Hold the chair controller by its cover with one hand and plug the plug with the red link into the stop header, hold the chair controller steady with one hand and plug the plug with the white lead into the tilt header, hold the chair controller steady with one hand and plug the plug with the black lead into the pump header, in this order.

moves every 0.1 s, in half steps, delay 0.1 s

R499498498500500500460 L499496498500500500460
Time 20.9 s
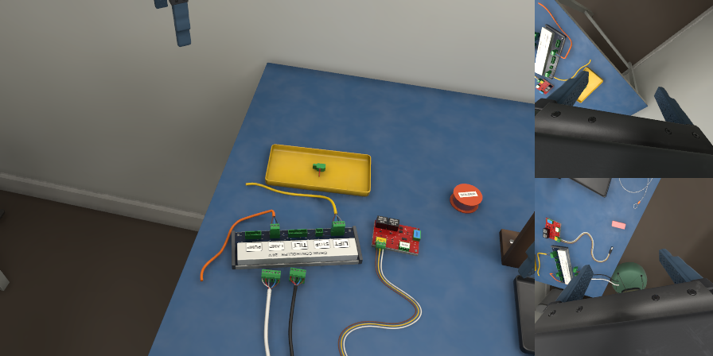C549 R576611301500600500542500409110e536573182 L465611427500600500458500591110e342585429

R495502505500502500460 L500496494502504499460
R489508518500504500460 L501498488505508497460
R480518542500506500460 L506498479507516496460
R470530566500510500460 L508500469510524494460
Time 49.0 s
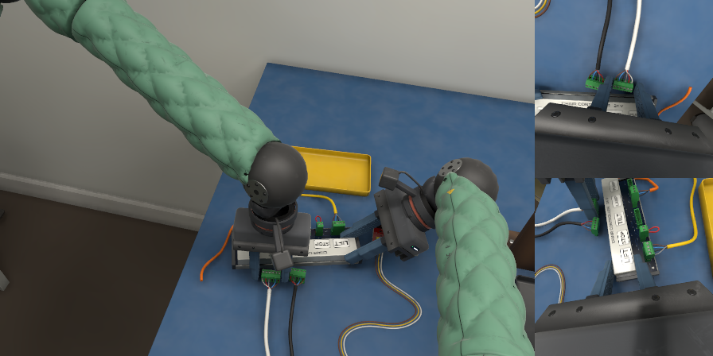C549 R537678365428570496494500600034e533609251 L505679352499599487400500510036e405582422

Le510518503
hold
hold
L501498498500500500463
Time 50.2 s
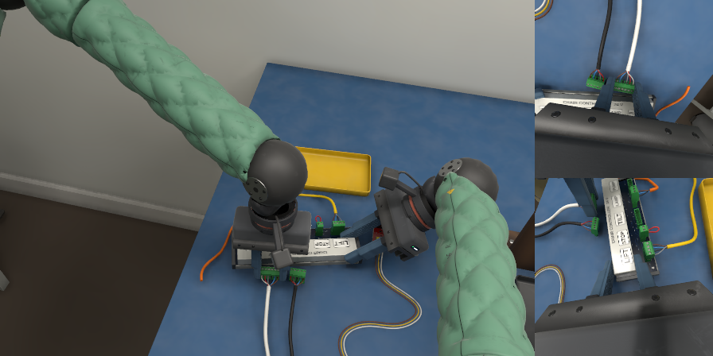C549 R537678365428570496494500600034e533609251 L505677352499599487400500510030e404585423

L501448502502518499500e504488495
L503450505502524499500e504488495
L503450505504532499500
L502450507505536497500
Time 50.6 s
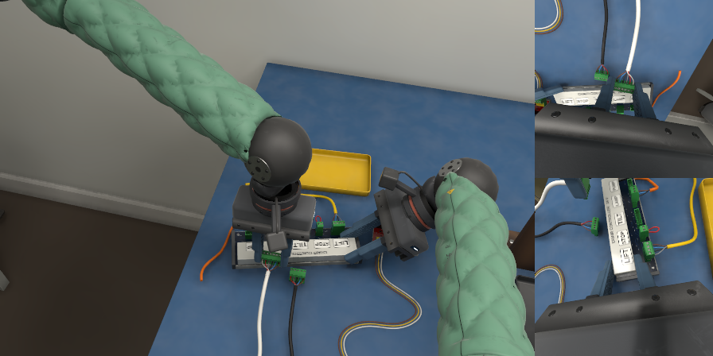C549 R537678365428570496494500600034e533608251 L506667354498599489403501524030e402581423

L504450507505536497500
L504452507504534499500
L504452507504536499500
L504450507505536497500e508492494
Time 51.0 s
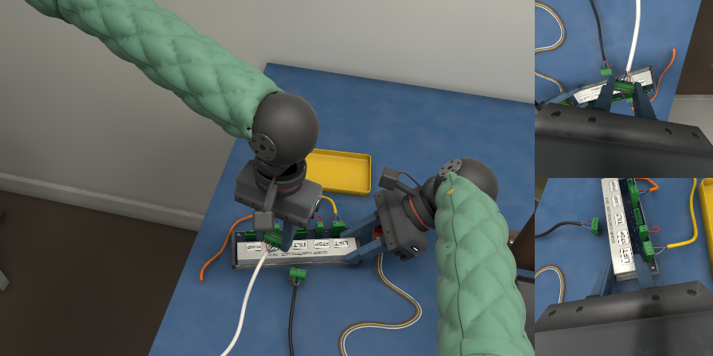C549 R537678365428570496494500600034e533608251 L507657356497600493413501548030e401579422

L502450507505536497500e506488493
L503452505504534499500
L503456505504532499500
L503462505504528499500
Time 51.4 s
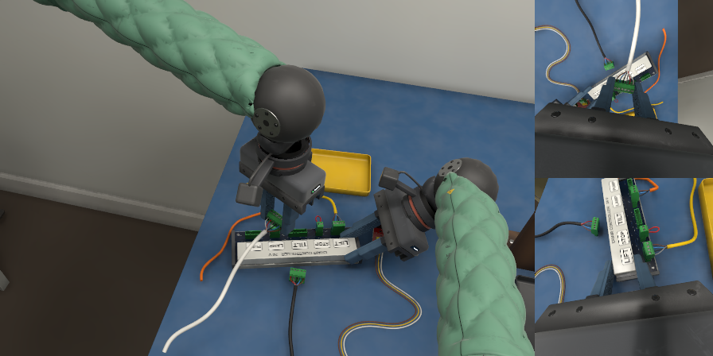C549 R537678365428570496494500600034e533608251 L508647357498600497428501570030e400576421

L501472504504520499500
L502482501502512499500
hold
hold
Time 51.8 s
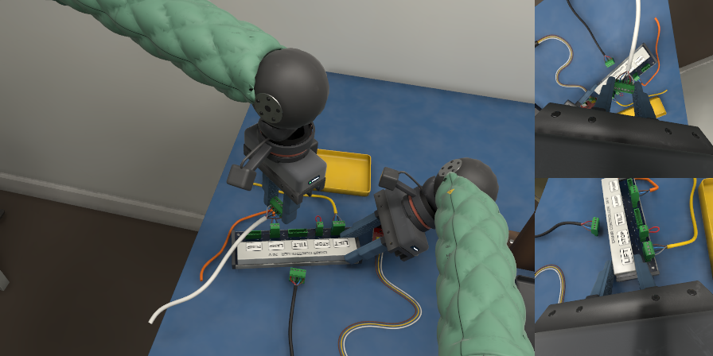C549 R537678365428570496494500600033e533608251 L508643359498600499438500578030e400575421

hold
hold
L498498499500506500500
L499498502500512500500
L503500505500522500500e513510499
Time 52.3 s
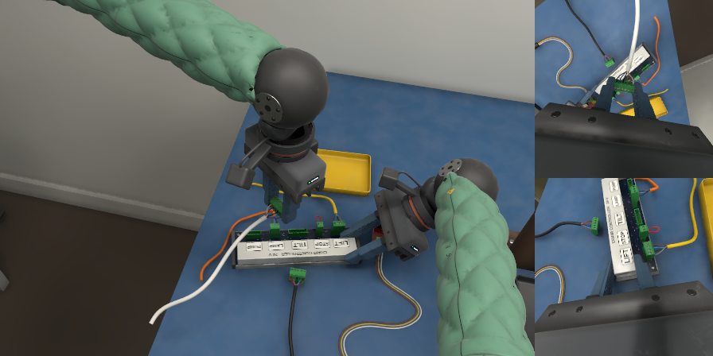C549 R537678365428570496494500600034e533608251 L508643359498600499440500580030e400575421

L505502505500530500500
L504502507500536500500
L506502510500538500500
L506502510500538500500
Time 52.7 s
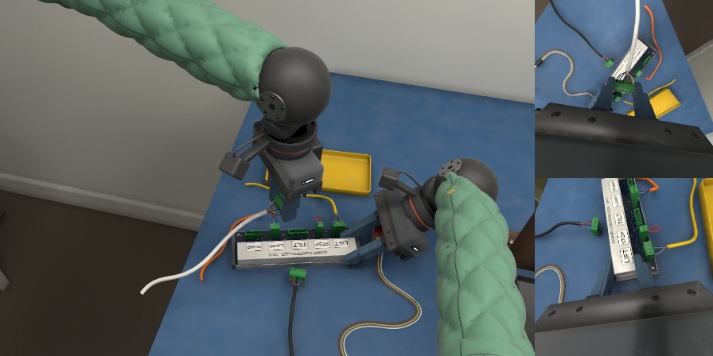C549 R537678365428570496494500600033e533609251 L509644361498600499460500591030e400577422

L506502508500538500500e514516502
L506502508500538500500e512512501
L506504510500538500500
L504504509501538498500
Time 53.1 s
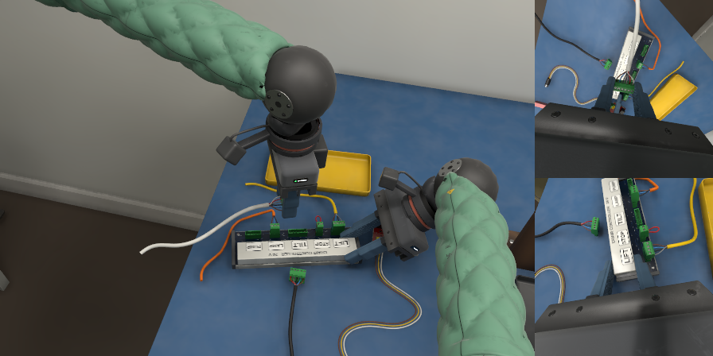C549 R537678365428570496494500600034e533609251 L511645363498600500487500599030e401579422

L504504509501538498500
L506500510502538501500
L506502508502538501500e516514500
L506504508500538500500e515514500
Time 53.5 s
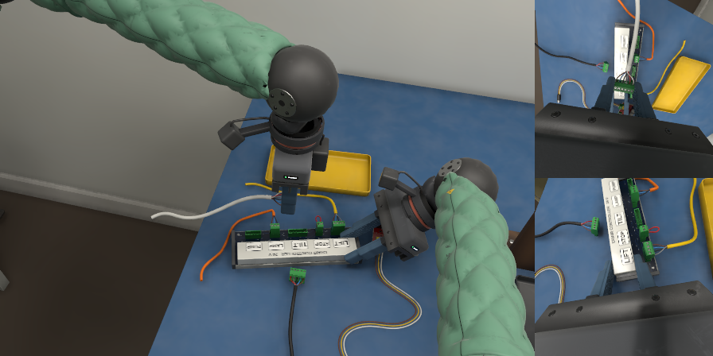C549 R537678365428570496494500600034e533608251 L512646366498600500515500599030e401583423

L506502510500538500500e512516501
L506502510500538500500e512520503
L506502508500538500500e512518503
L504502507500538500500e512516501
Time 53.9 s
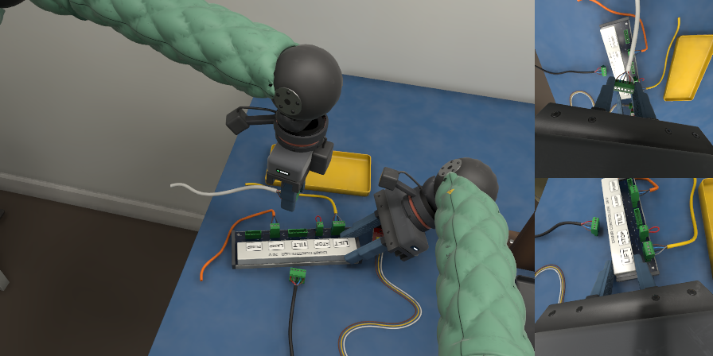C549 R537678365428570496494499600034e533608251 L514648368498600500542500591030e401584424

L504502507500538500500
L506502510500538500500
L506502510500538500500
L506502510501538498500
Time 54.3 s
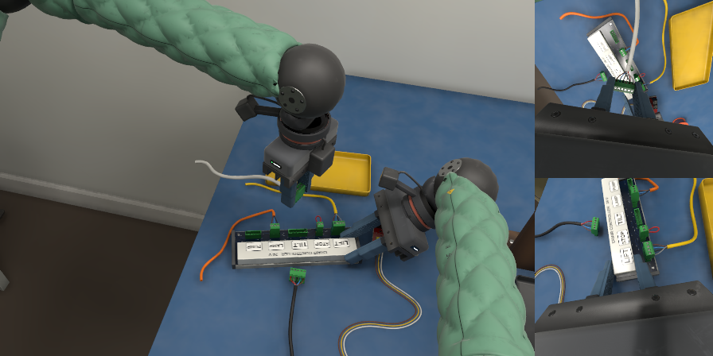C549 R537678365428570496494499600033e533609251 L515649371499600501566501575030e402587425

L506504508501538498500e513510499
L506502508500538500500
L504502507502538501500
L502510507502538501500
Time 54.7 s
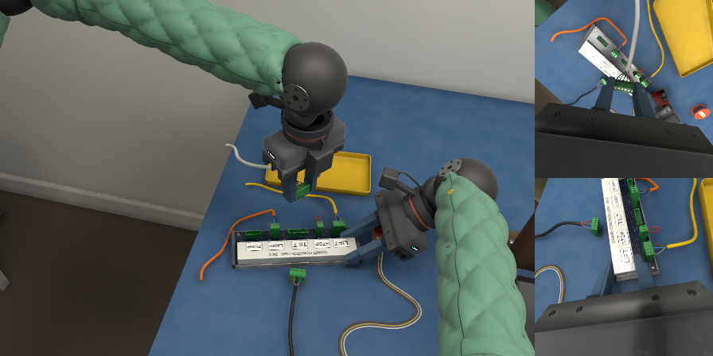C549 R537678365428570496494500600033e533608251 L516650373499600501584500554030e402588425

L503518505500538500500
L501530502500538500500
L500540500500538500500e512524503
L501544498501536498500
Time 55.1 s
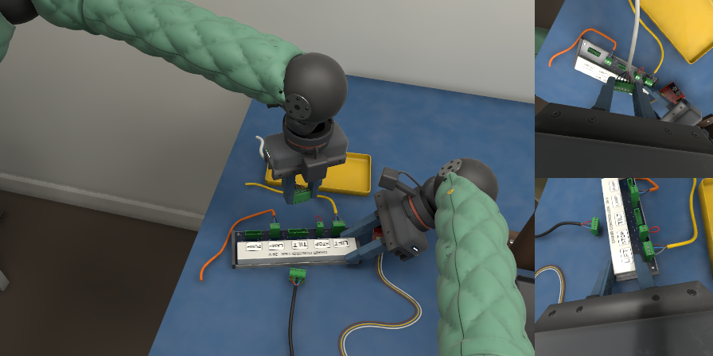C549 R537678365428570496494500600033e533608251 L517656375499600501596500528030e402593426

L499546496501532498500
L499546498500524500500
L499544498500514500500
L499538498500506500500
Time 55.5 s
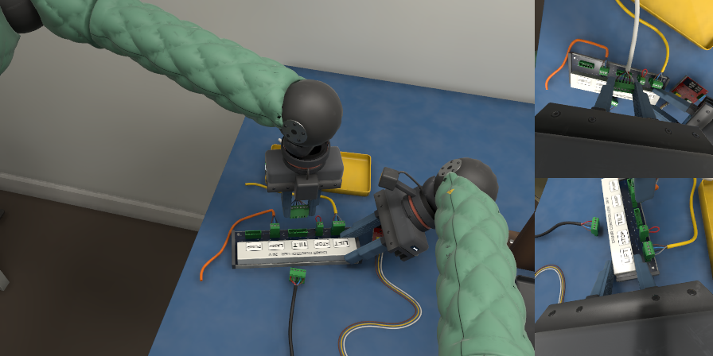C549 R537678365428570496494500600033e533608251 L517666375500600501600500508030e403597427

L499528498
L499520498e513510497
L499512498
hold
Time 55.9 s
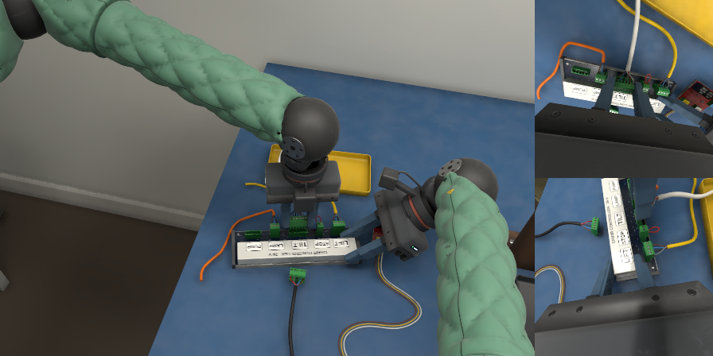C549 R537678365428570496494500600033e533608251 L517672374500600501600500506030e404600428

hold
hold
L501498498500502500500
L501500498
L501502496501502498500
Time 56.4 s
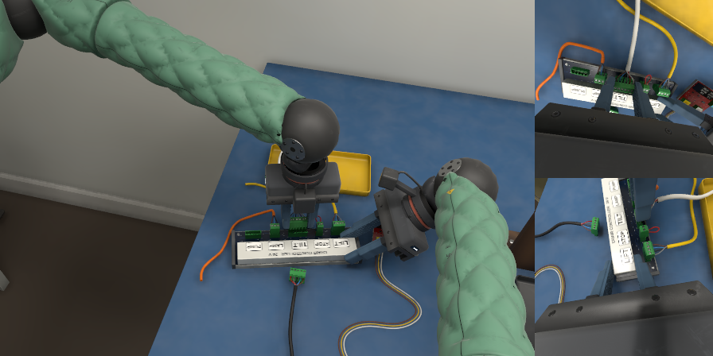C549 R537678365429570496494500600033e533608251 L517673374500600501600500505030e404600427

L499502496499504498500
L499504496
L499506498
L501508498
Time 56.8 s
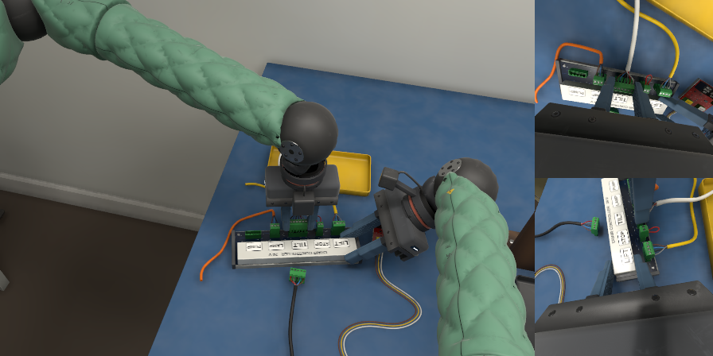C549 R537678365429570496494500600034e533608251 L517674374501600500600499504030e404601428

L499512498
L499514498
hold
L499508498
L499502498
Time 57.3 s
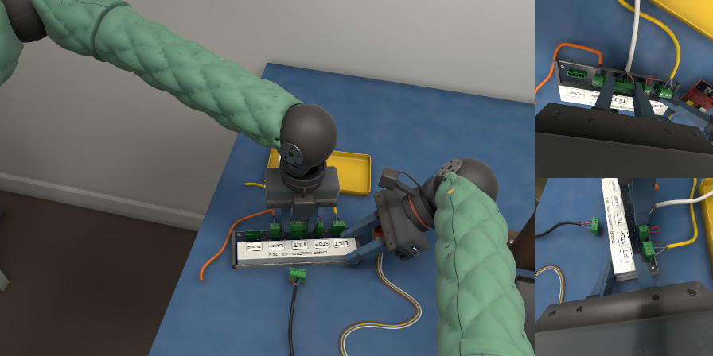C549 R537678365428570496494500600033e533609251 L517675374501600500600499504030e404602428

hold
hold
L499502498500500500510
L499502498500500500508
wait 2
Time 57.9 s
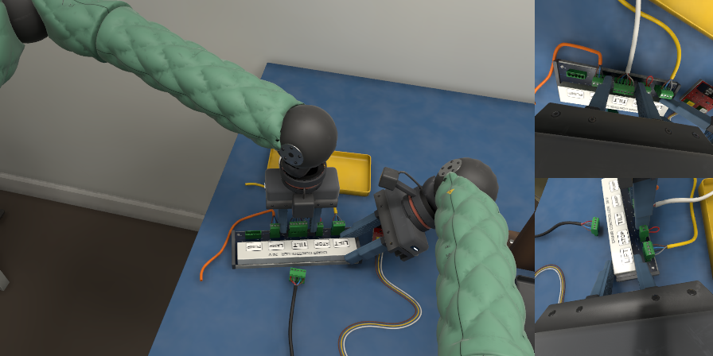C549 R537678365428570496494500600033e533609251 L517676374501600500600499504040e404602428

L499490498
L499480498502498501500
L499472496501498502500
L499470496501498502500
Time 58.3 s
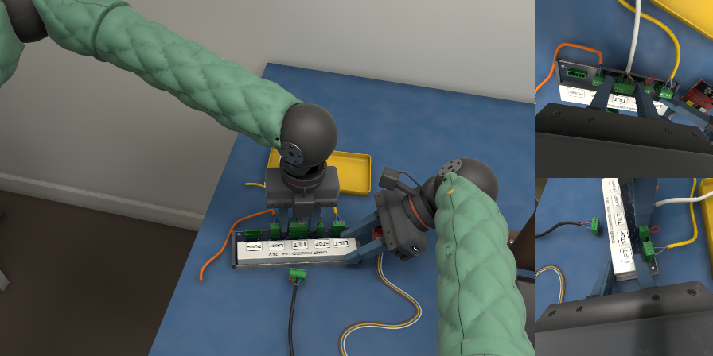C549 R537678365428570496494499600033e533608251 L517674374501600500600499504038e404601428

L501476496
L501486498500498500500
L499496498
hold
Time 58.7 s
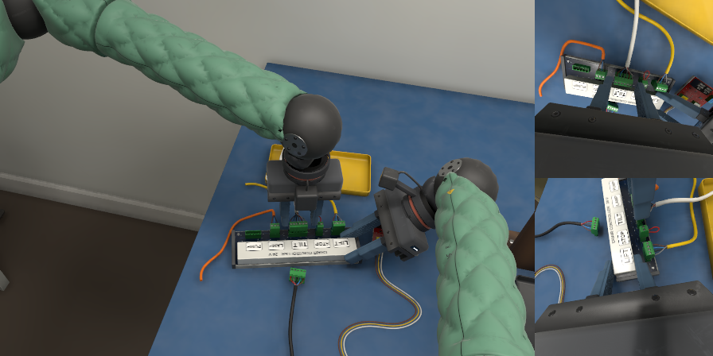C549 R537678365428570496494500600033e533608251 L518670374500600501600500505038e404600427

hold
L499496498500500500462
hold
hold
hold
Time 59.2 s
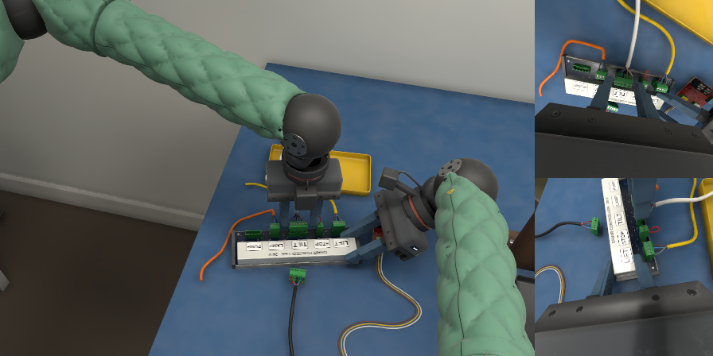C549 R537678365428570496494500600033e533608251 L517670374500600501600500506028e404600427

hold
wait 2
L499500496
L499502496e514500495
L499504496e514500495
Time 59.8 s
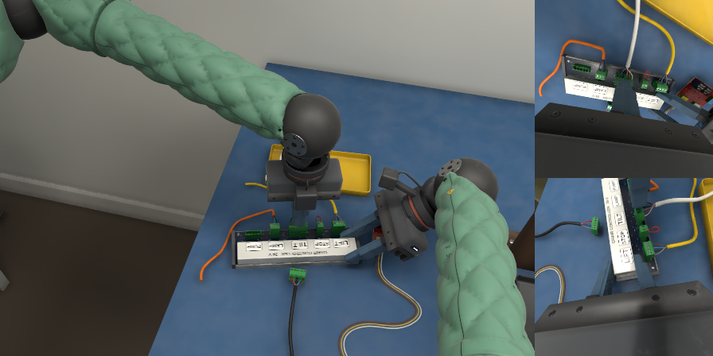C549 R537678365428570496494500600033e533608251 L517670374500600501600500506000e404600427

L501504498e513508497
L498508499
L498514499
L499522498
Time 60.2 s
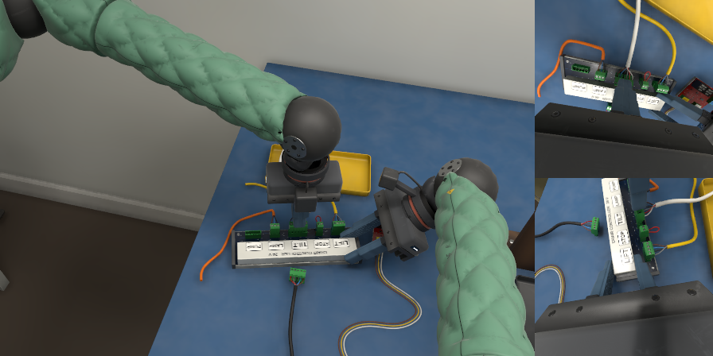C549 R537678365428570496494500600033e533608251 L517671374500600501600500506000e404599427

L499530498
L499536498
L499538498
hold
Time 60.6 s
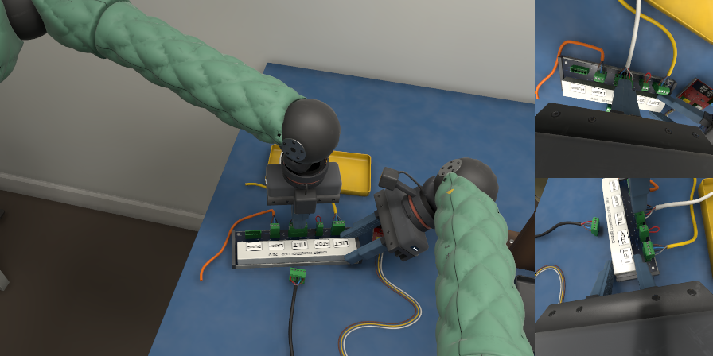C549 R537678365428570496494500600033e533609251 L517673374500600501600500506000e404601427

L499530498
L499526498
L499510498
L499486498
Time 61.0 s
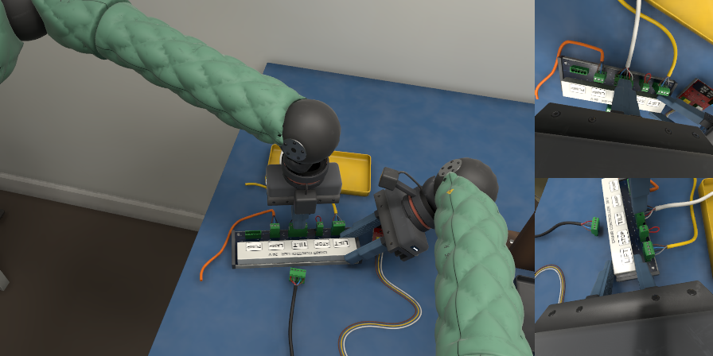C549 R537678365428570496494500600033e533609251 L518673374500600501600500506000e405601427

L499468498e505488495
L499454496
L497462495
hold
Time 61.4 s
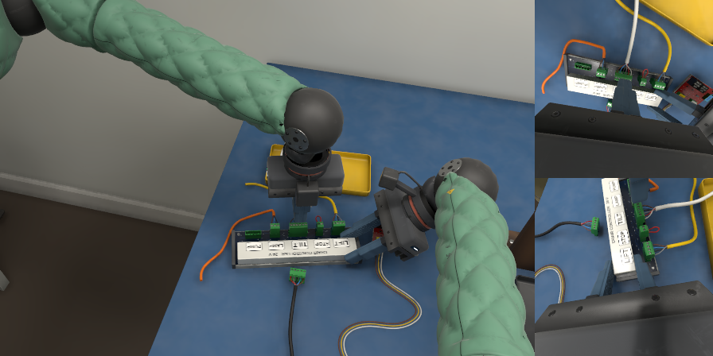C549 R537678365428570496494500600033e533609251 L518667374500600501600500506000e404598427

hold
L499496498
hold
L500496494500496500533
L499498487500490500500
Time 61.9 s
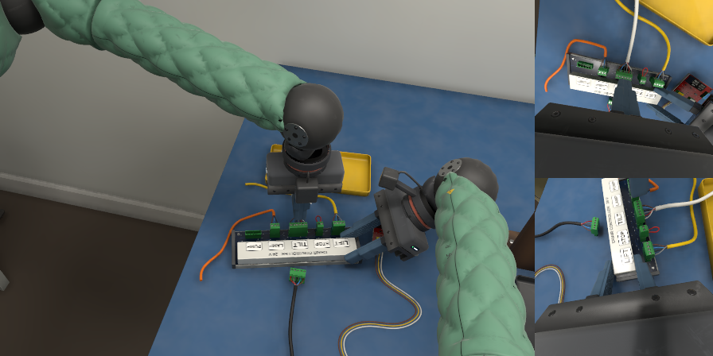C549 R537678365428570496494500600033e533608251 L517666374500600501600500506000e404597427

L500498477500482500500
L500496469500474500500
L500496463500468500500
L500498461500466500500
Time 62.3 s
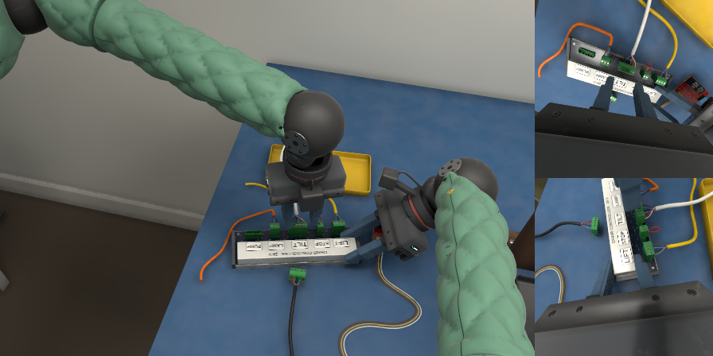C549 R537678365428570496494500600033e533608251 L518666369500600500598500521033e405597426

L500498461500466500500e528496489
L500498463500466500500e528492487
L499496466500470500500
L499498473500476500500
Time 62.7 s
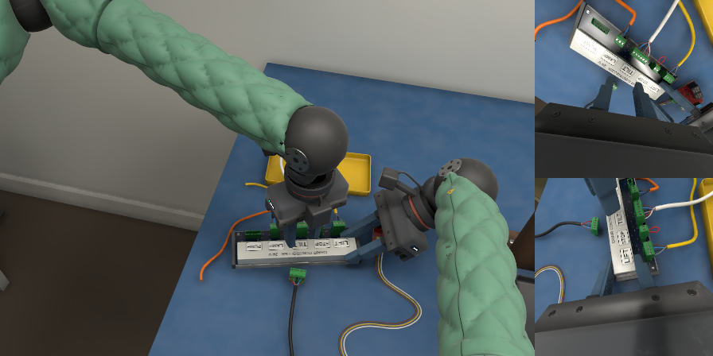C549 R537678365428570496494500600033e533608251 L518666362499600500589500545033e409595424

L500498484500472500500
L500498492500458500500
L499496498502442501500e512496495
L499496498502428499500
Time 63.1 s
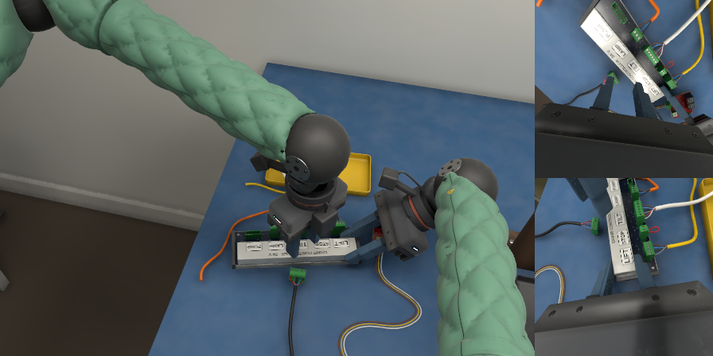C549 R537678365428570496494500600033e533608251 L518666359499600500575500567033e411594423

L499496496501418498500e510490492
L499498498500412500500
L499496498500404500500
L499496498501400498500e510492492
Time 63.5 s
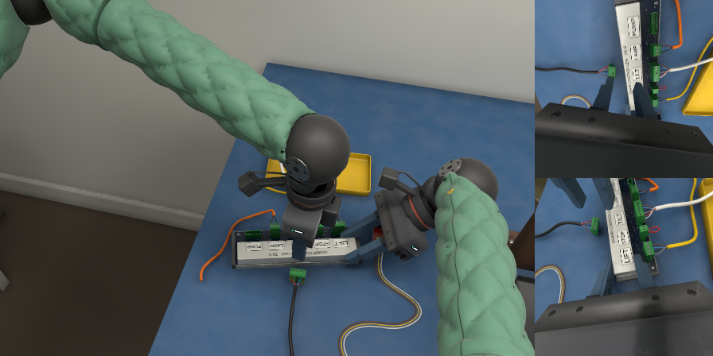C549 R537678365428570496494500600033e533608251 L518666359499600501523499597033e411590422

L499496498502400499500
L499496498502402501500e513488491
L499498498500406500500
L499496498501412498500e510494494
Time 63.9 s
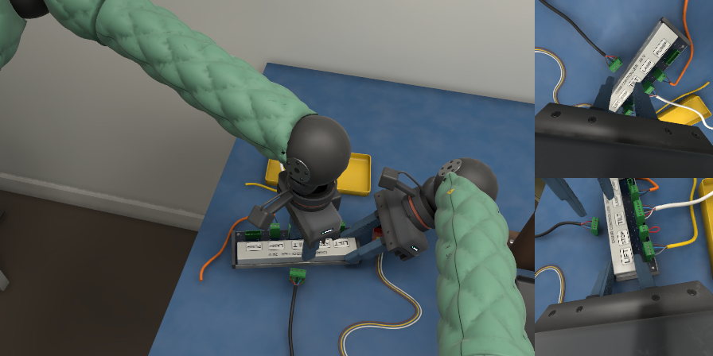C549 R537678365429570496494500600033e533608251 L518666359499600501452498588033e411587421

L499498498501424498500
L499496498500432500500e510490492
L499500498498450501500
L499498496496472501500
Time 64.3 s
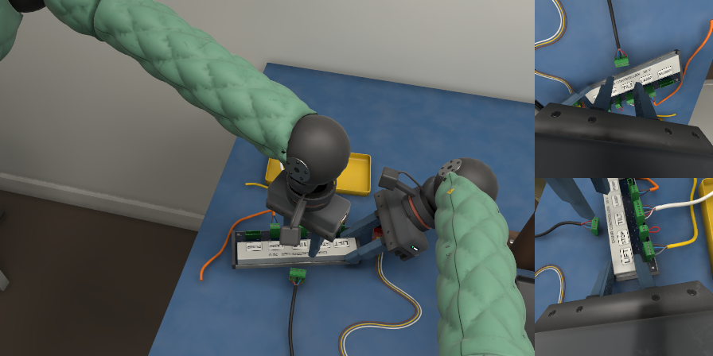C549 R537678365429570496494500600033e533608251 L518666359499600500414499551033e411584420

L497504495489484503500
R498496499502500501500 L498508493482484505500
L498512493479480507500
L498510491478480506500
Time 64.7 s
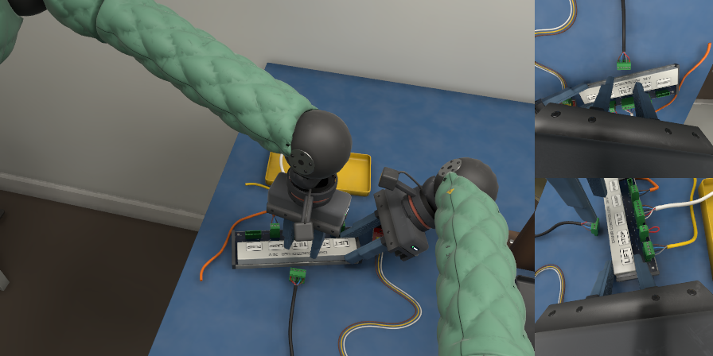C549 R537678365429570496494499600033e533608251 L518668358496599491407500538033e410586421

L498510491478480506500
L498510491478480506500
L498510491479482507500
L500504494484486504500
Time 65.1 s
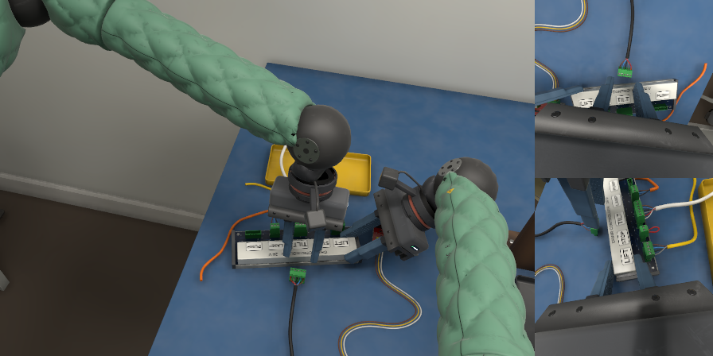C549 R537678365429570496494499600033e533608251 L518671357494596474403500523033e408592424

L499502496491492502500
L499498498496496501500
hold
hold
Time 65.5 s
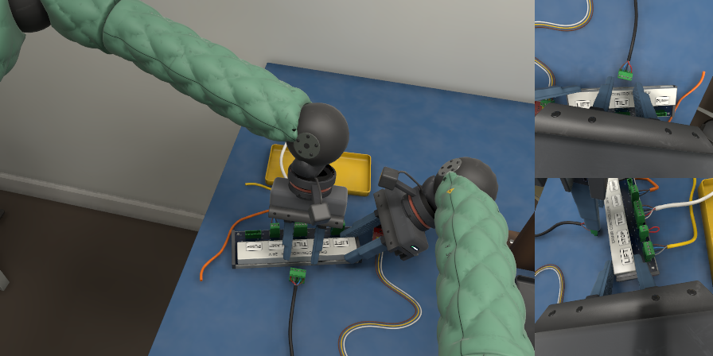C549 R537678365429570496494499600033e533608251 L518672357494594467402500518033e407595425

hold
L497502495
L496506491
L495512488e516506496
L495516486
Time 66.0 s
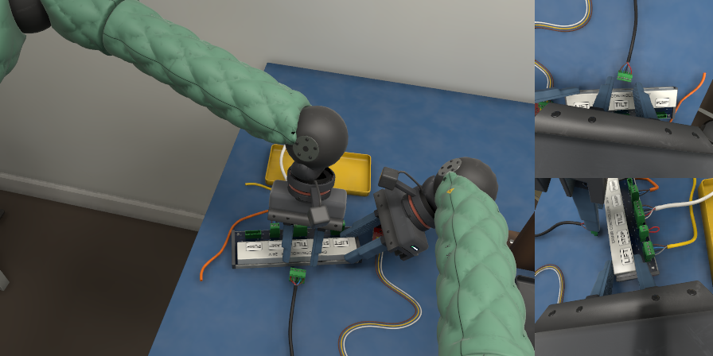C549 R537678365429570496494499600033e533608251 L517673356494594467402500518033e407596425

L495518486
L495518486
L497516489
L498514491
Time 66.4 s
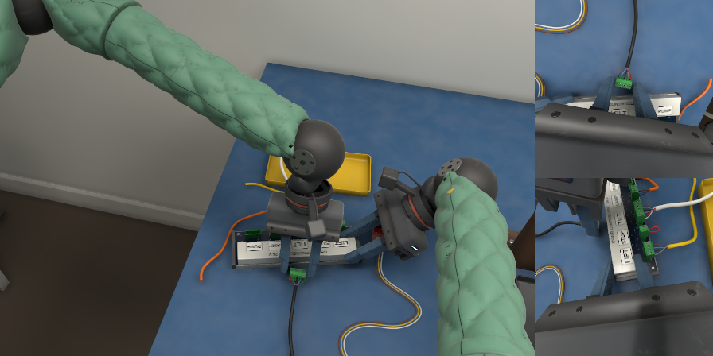C549 R537678365429570496494499600033e533608251 L516678353494594468402500518033e408596425

L498510493
L500506494
L499500496
hold
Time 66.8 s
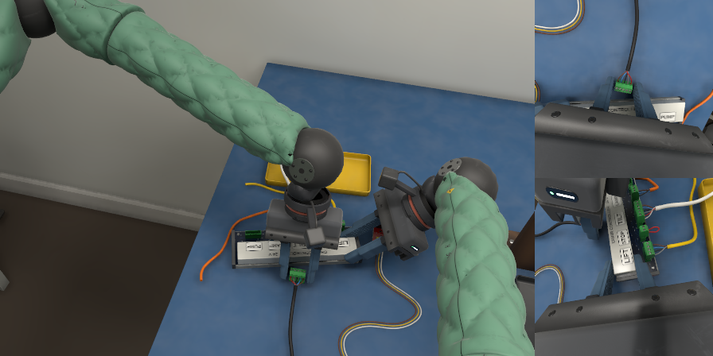C549 R537678365429570496494499600033e533608251 L516680352494594467402500518033e409598425

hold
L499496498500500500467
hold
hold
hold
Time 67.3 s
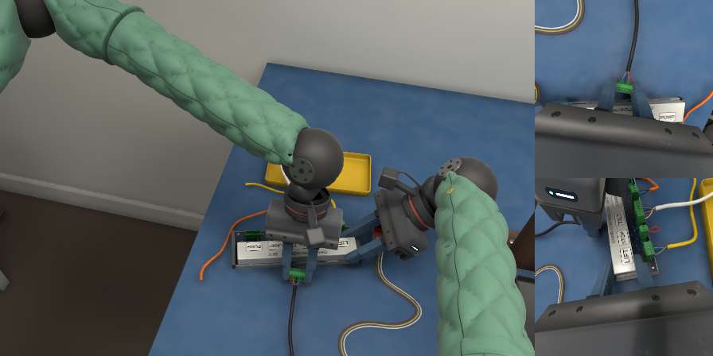C549 R537678365429570496494499600033e533608251 L516680352494594467402500518025e409598425

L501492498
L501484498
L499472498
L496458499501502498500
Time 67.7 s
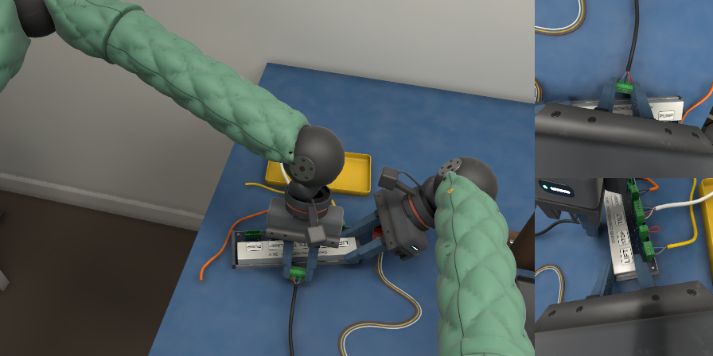C549 R537678365429570496494499600033e533608251 L516678352494594467402500518025e409598425

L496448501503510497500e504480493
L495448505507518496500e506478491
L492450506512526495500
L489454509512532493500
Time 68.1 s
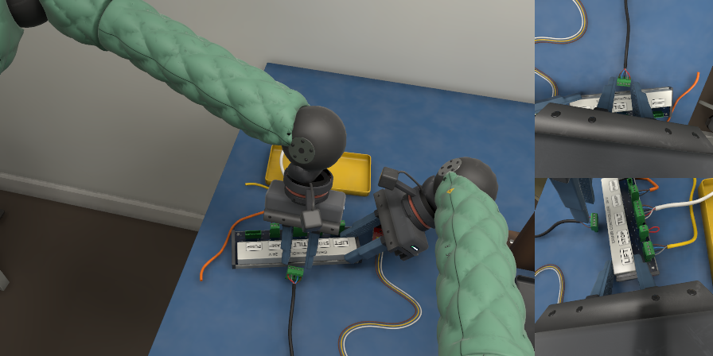C549 R537678365429570496494499600033e533608251 L516669354494596471404502527020e407593424

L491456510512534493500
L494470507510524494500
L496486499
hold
